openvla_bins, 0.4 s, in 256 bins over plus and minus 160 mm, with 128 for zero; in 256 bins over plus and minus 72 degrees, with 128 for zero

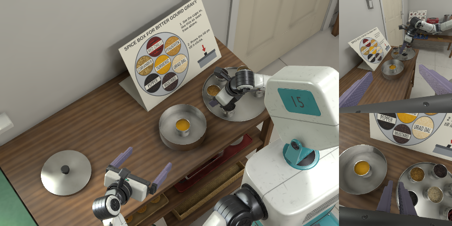R 173 -45 2004, -31 26 91, 64 -65 40, 16. L -66 147 1646, 42 -44 80, 90 33 -29, 128. Base. Camera 1785, -2 -54 -84

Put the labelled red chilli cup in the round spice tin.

192 99 145 129 136 141 31 128 128 128 128 128 128 255 128 128 128
